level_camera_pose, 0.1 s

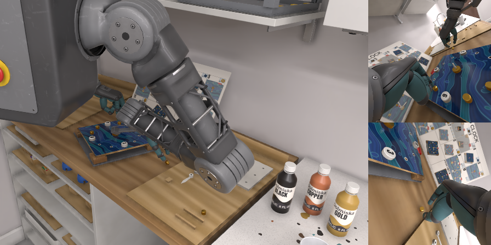R -28 580 912, 42 90 -12, 27 0 96, 14, tips 16 27 124, 15 67 125, 6 44 74, -10 41 66. L -228 561 1135, 32 94 -7, -92 33 20, 0, tips 21 -44 80, 18 -48 125, 7 -44 74, -10 -40 66. Base. Camera 1522, 3 45 89, 100 -6 0
R493645478542590488527500596014t500500500i500500500m500500500r500500500 L443640534532594493408533520000t500500500i500500500m500500500r500500500 B500500500

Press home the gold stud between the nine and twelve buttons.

R493647478538592488528501596014 Li499499500r500500501
